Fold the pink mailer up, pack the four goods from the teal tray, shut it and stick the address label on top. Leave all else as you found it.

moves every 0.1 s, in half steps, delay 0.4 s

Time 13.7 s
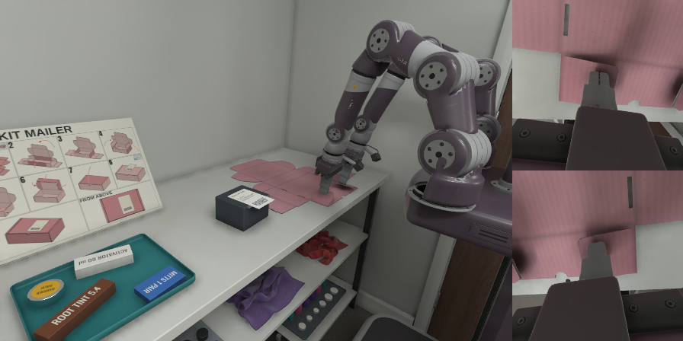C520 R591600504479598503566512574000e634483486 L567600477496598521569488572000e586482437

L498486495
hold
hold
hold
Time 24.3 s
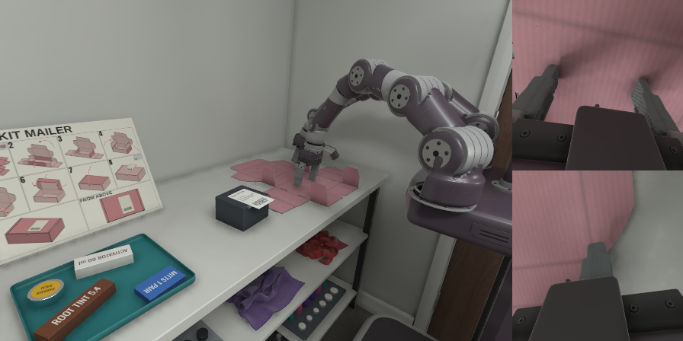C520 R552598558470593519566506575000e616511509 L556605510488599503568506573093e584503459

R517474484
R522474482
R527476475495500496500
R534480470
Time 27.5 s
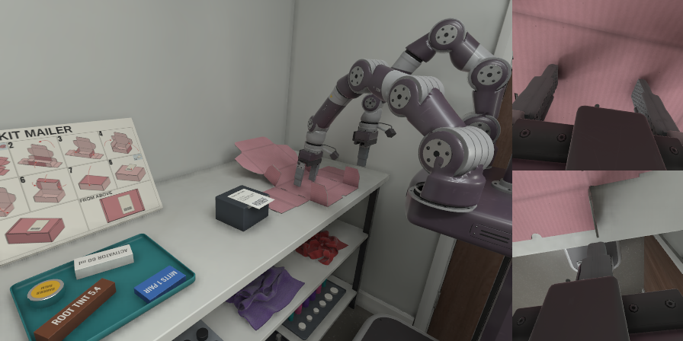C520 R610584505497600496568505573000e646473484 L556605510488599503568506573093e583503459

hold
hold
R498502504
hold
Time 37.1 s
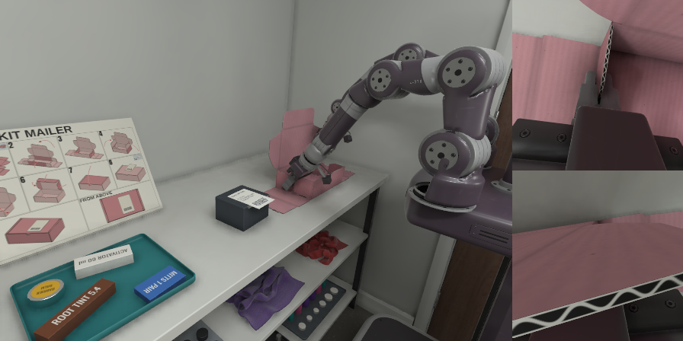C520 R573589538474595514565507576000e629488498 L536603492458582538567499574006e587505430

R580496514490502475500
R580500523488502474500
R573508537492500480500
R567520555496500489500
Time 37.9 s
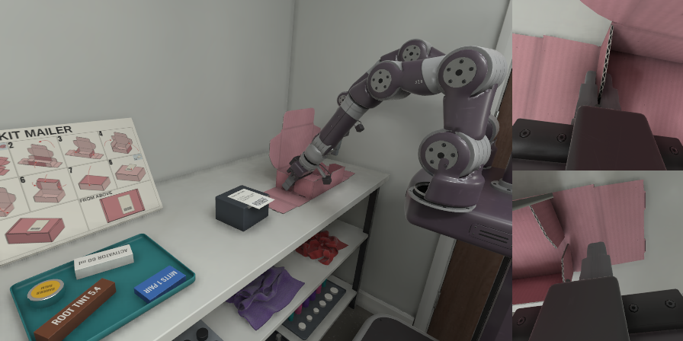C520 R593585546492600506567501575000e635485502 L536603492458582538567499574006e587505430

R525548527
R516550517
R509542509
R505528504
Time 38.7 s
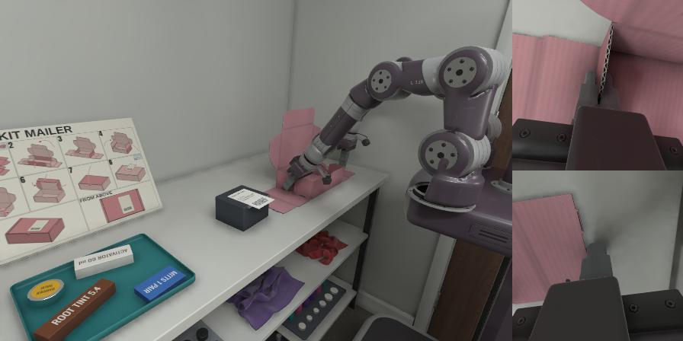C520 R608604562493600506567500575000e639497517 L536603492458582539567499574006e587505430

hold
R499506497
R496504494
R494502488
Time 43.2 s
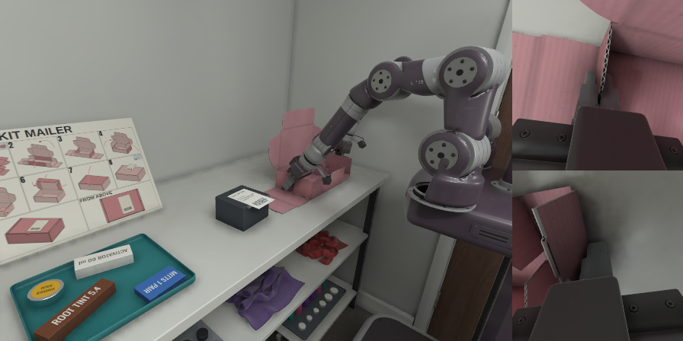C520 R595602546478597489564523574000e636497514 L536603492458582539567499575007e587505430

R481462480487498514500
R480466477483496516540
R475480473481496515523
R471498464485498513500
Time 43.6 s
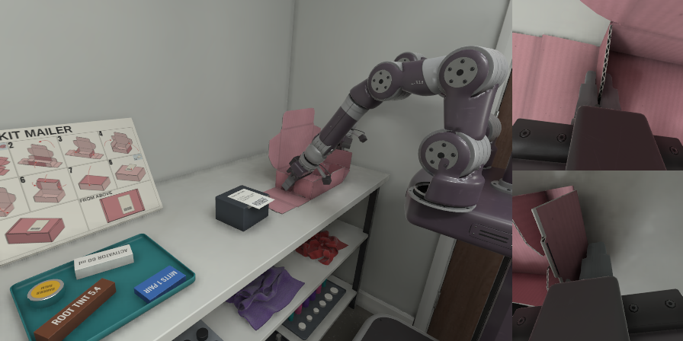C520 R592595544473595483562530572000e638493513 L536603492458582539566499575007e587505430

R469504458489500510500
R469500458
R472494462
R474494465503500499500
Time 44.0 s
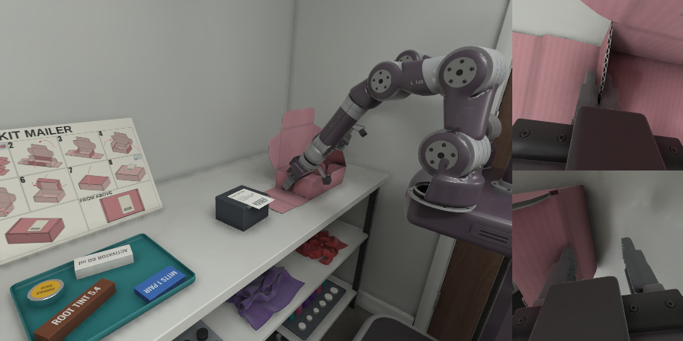C520 R588589538464589472556545569058e639492513 L536603492458582539567499574007e587505430

R485498480
R495498493
hold
hold
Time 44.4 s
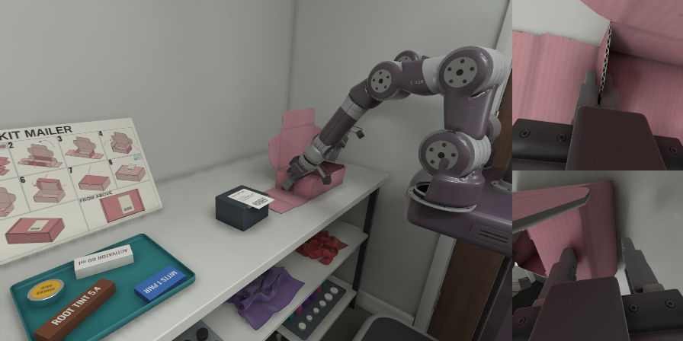C520 R581588531460586467554551567057e636492510 L536603492458582539567499574007e587505430

R498504495512504493500
R494508488528508484500
R495510487532508484500
R495512491534506485500
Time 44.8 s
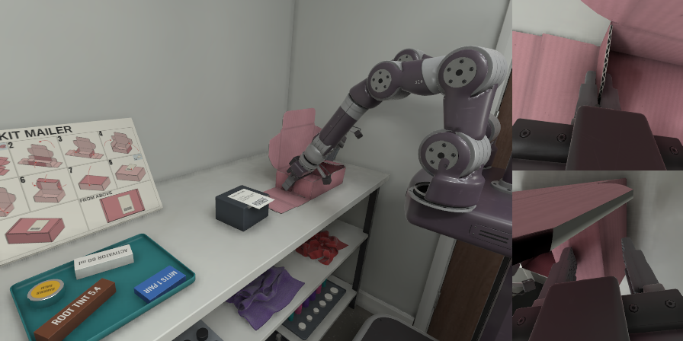C520 R579588528461586468554550568058e635492509 L536603492458582539567499574007e587505430

R496516498537506489500
R496518505537506493496
R497522510536506500500
R498526514535506506489
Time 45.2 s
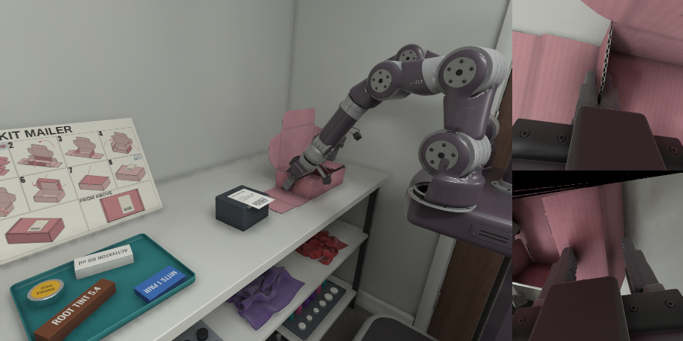C520 R578589526467593484561534571058e634488502 L536603492458582539567499574007e587505430

R498522513529506509500
R497516507522504509500
R499512506519504507500
R506514512521506503489
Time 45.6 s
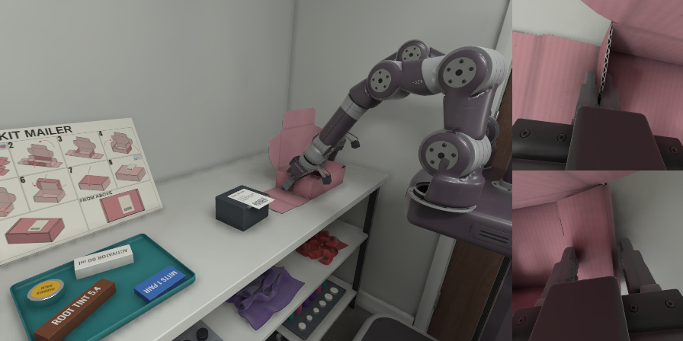C520 R577594527472595510566511574054e630486496 L536603491458582539567499574007e587505430

R511520519524508501500
R512520517521508499500
R510510511
hold
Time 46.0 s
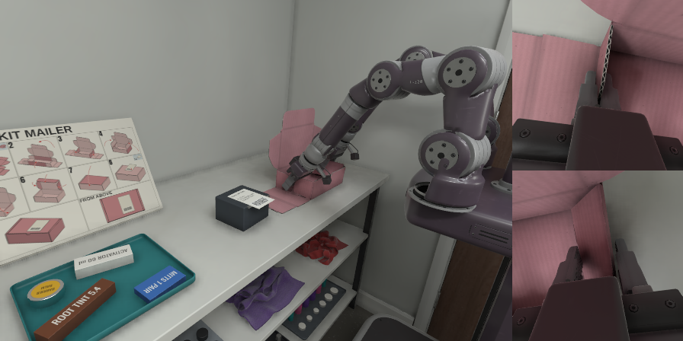C520 R576598530467590529568502573043e632492490 L536603492458582539567499574007e587505430

hold
R505502503501502498484
hold
hold
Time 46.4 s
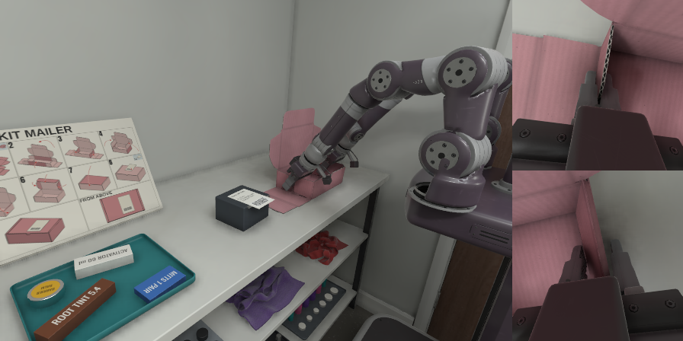C520 R578601532468585541571493570033e639503485 L536603491458582538567500574006e587505430

hold
R504504502504502495500
R505506504508504493496
R506514505508506493500
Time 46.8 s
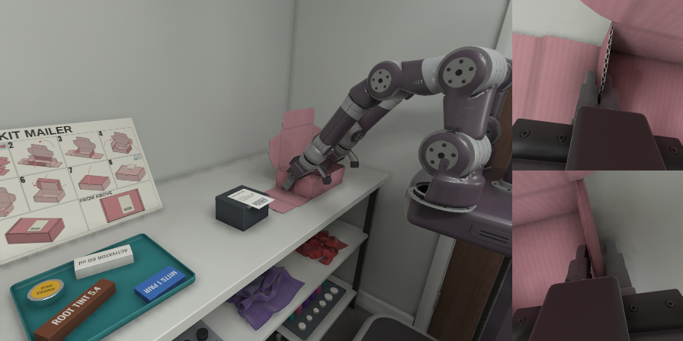C520 R578601533467585541572494570020e639503485 L536603492458582538567499574006e587505430

R505522504e489520499
R504530502e486520502
R504532502502504496508
R504532502502504496507
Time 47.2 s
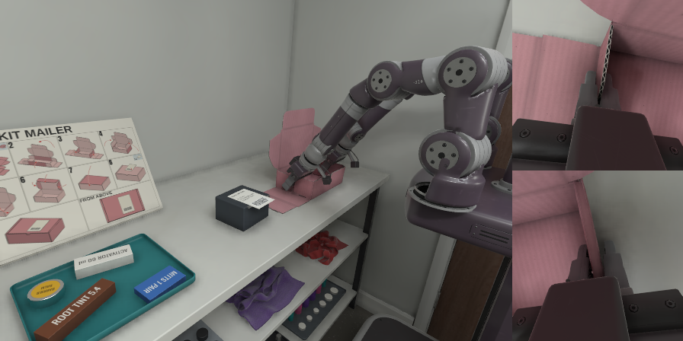C520 R579601533468585542571492570018e639503485 L536603492458582538567499574006e587505430

hold
hold
R503520504
R501514503
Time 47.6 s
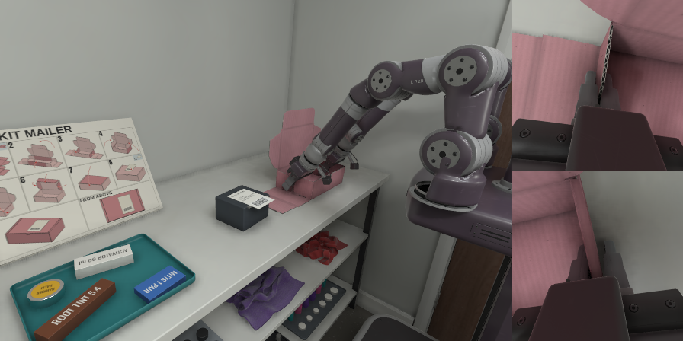C520 R579603533470585543572491569019e637504486 L536603492458582538567499574006e587505430

R501504503
R500500500504502502504
R495500496499498506500
R492504494496496509492 L500504500
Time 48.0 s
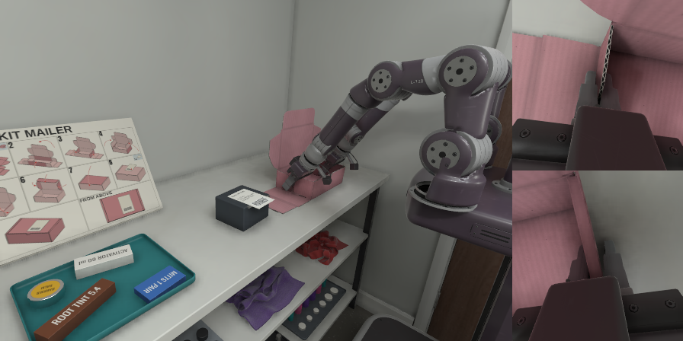C520 R579604533470586542572491569018e637504486 L536603491458582538567499574006e587505430

R488506492496494509500
R490506493497494507500
hold
R493508497
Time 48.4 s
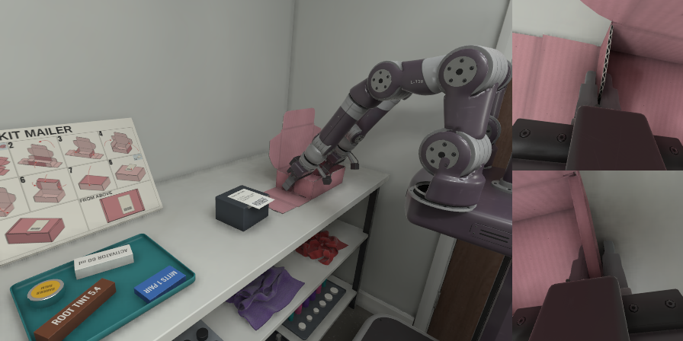C520 R579604533467586539571495570016e637503486 L536603491458582539567499574006e587505430

hold
R493508497504500502508
hold
hold
L499504502499502502527
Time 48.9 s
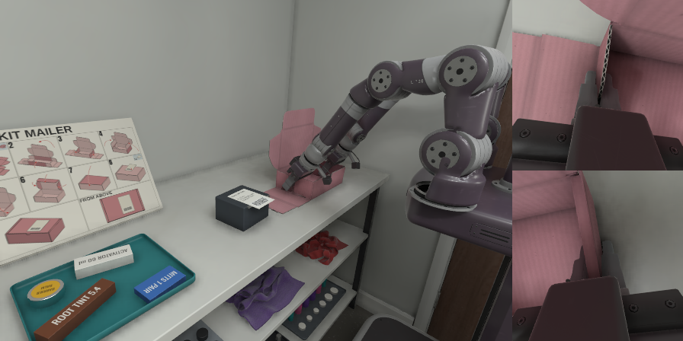C520 R578604532463586535569500573013e637501488 L536603491458582538566499575007e587505430

hold
hold
hold
L500494500496500498500
L501482498493500492500
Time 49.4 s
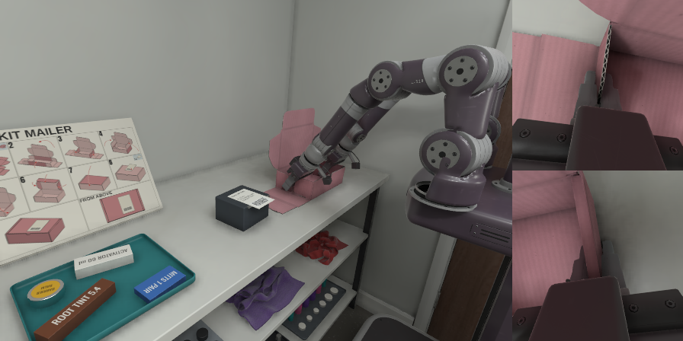C520 R578604531463586535568500573014e637501488 L537603491458582538567499574022e587505430

L500472496490502489500
L501468494488502488500
L503470495486500487500
L503474495488500488500
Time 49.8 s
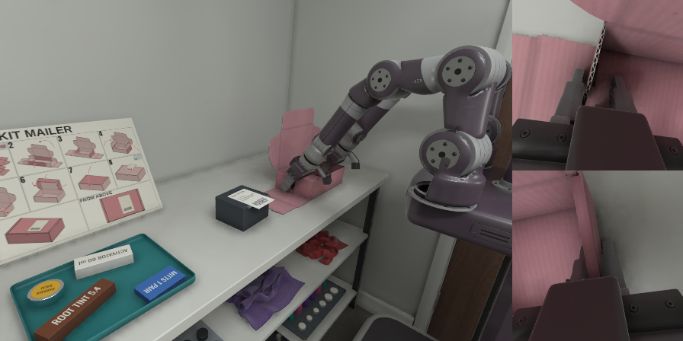C520 R578604531463586535568500573014e637501488 L537603491459583537567500574034e586504431

L501480494490500489500
L502480492490500489500
L503482493488500488500
L505478494488502488500
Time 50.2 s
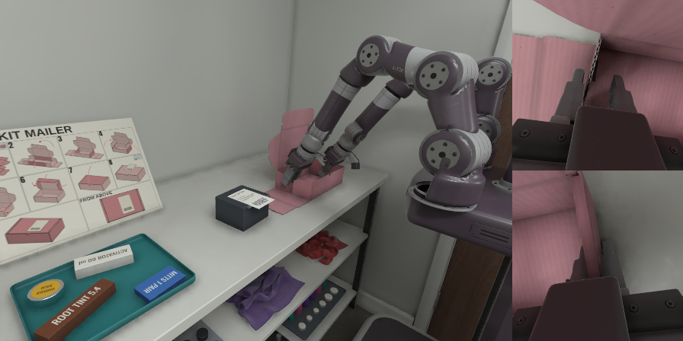C520 R577604531463586535568500573014e637501487 L537596491467589530568500574034e580489439

L506466492483502481500
R500506504 L507456486479502474473
R507504512 L509466478482502478500
R516500521 L500484469487500485468
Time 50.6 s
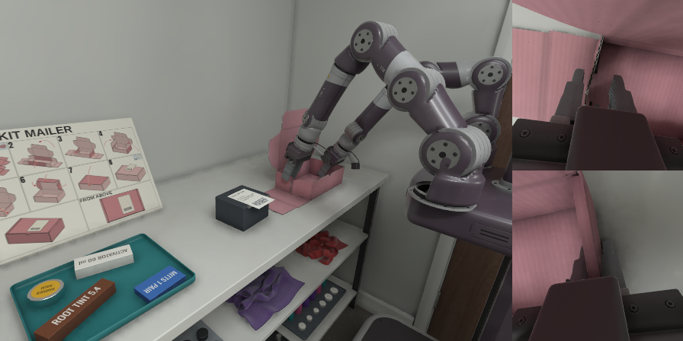C520 R577604531463586535568500573014e637501487 L537592489475594523568500574034e577483441

R523500527 L477504456493500492500
R523500527 L458522444
R521500526 L445534435498500499500
R520500523 L441540434
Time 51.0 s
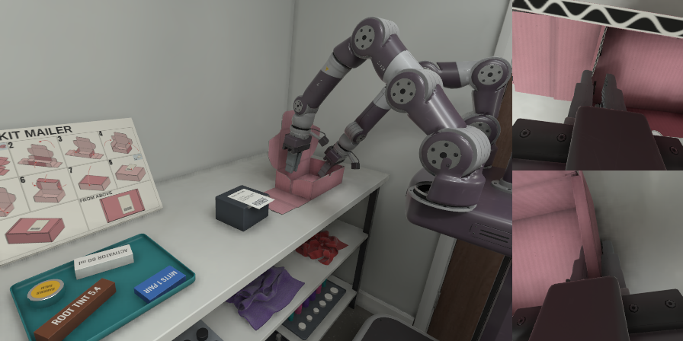C520 R578604532463586535568500573014e637501488 L539585486490599510569499572003e576481439

R517500519 L451544445
R515502516 L465548461
R510506511 L479552474
R507508508 L487550485
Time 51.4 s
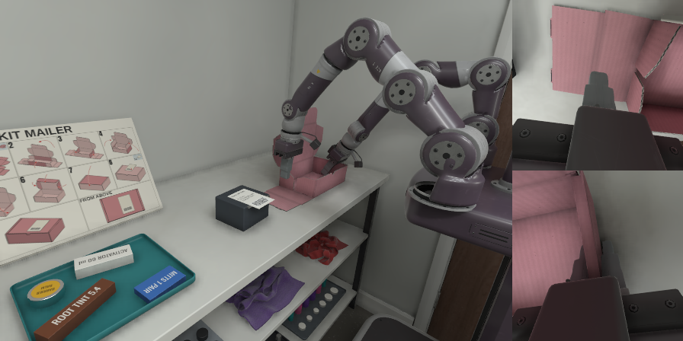C520 R582603537463586535569500573014e639500491 L530589475494600507569499572000e569483435

L495536493
L498520499
L502516501
L502514501
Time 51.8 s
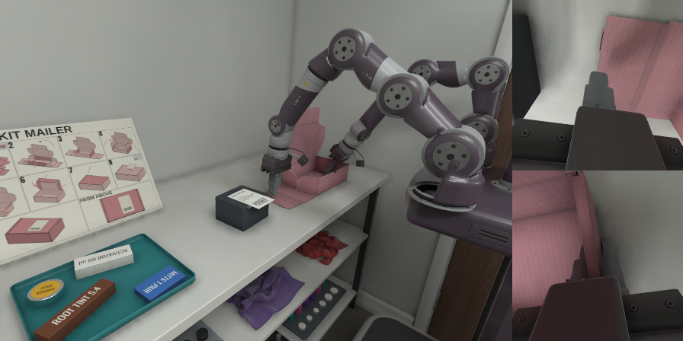C520 R585603540463586535569500573014e640500492 L522599465495600507569499572000e561489433

L502508501
hold
hold
L496488498
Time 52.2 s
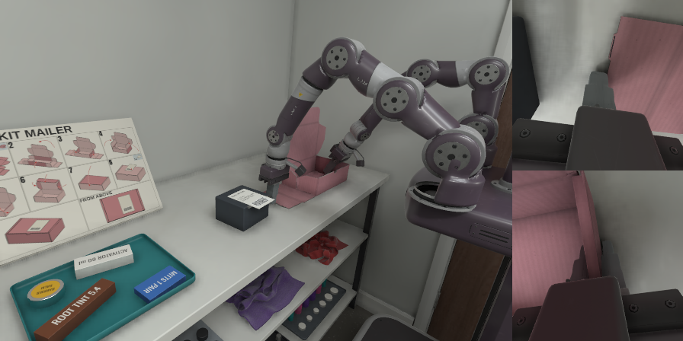C520 R585603540463586535569500572014e640500492 L521606464494600507569499572000e558494435

L493476497
L493484497
L497502496
L501514498
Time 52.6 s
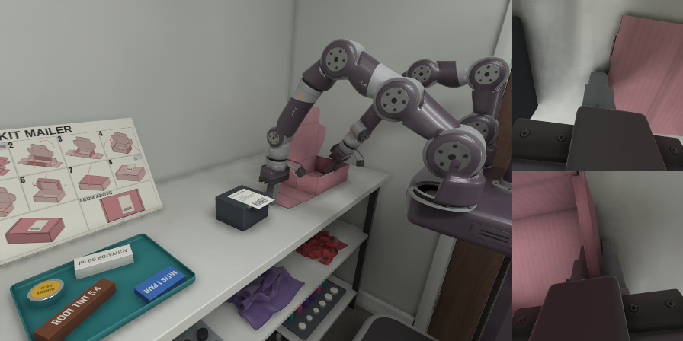C520 R585603540463586535569500572014e640500492 L521607464494600507569499572000e558494435

L502518501
L502510501
L502504501
hold
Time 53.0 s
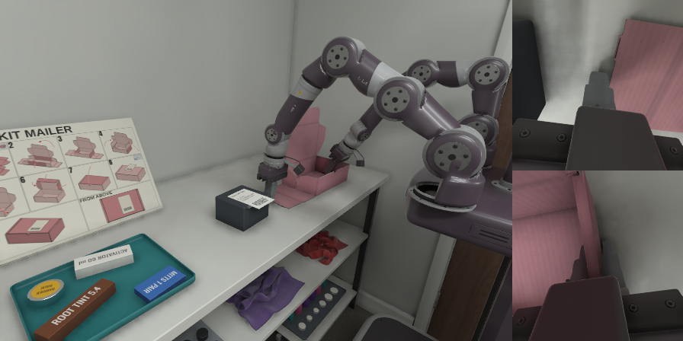C520 R585603540463586535569500572014e640500492 L519604463494600507569499572000e558493434

hold
L506500505
L509498509500498500500
L512498512
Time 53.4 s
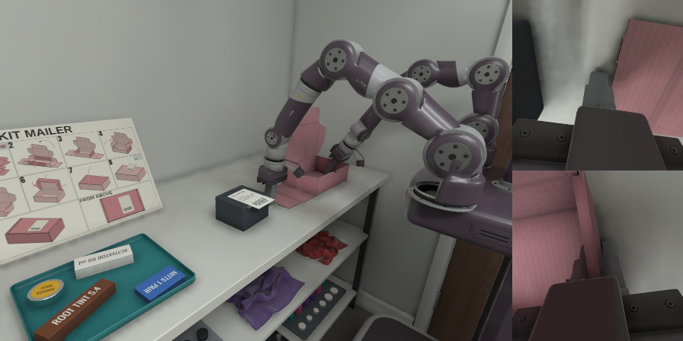C520 R585603540463586535569500572014e640500492 L519607463494600507569499572000e557494434

L514498513
L509498509
L505496504
R501508503501500503500 L503492504
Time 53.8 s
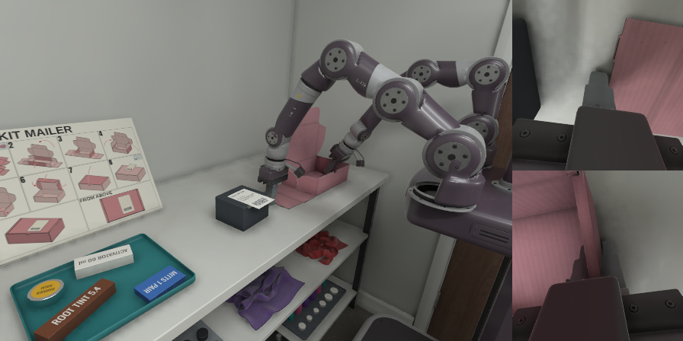C520 R585603540463586535569500572014e640500492 L520607464494600506568500573000e557494435

L503486504
L505482504
L506480505
L506480505
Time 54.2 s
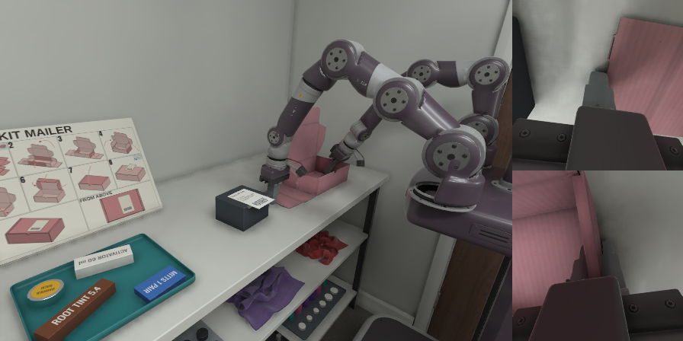C520 R586603540464586535569499572014e640500492 L521606465494600506568500573000e558494436

L508480506
L509480509
L511480510
L514478513
